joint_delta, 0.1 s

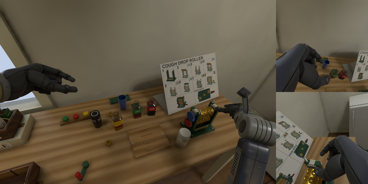R joints 26 22 -4 118 -1 -78 66, 534 -368 170, 74 25 -63, 34 -94 3, 21, tips 15 21 124, 15 70 125, 7 44 70, -10 40 63, -21 39 58. L joints 58 74 -19 128 77 -106 94, 403 202 378, 40 -71 -58, -87 -49 0, 21, tips 15 -21 124, 15 -72 125, 7 -44 74, -10 -40 66, -22 -39 60. Torso joints 549. Base. Camera 119 3 582, 78 3 -63, 4 -100 0

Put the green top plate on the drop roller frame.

R526508516556534435470498t500502500i500500500m500500502r500500502l500500501 L523440385486428595438499t500500500i500500500m500500499r500500500l500500500 B500500500
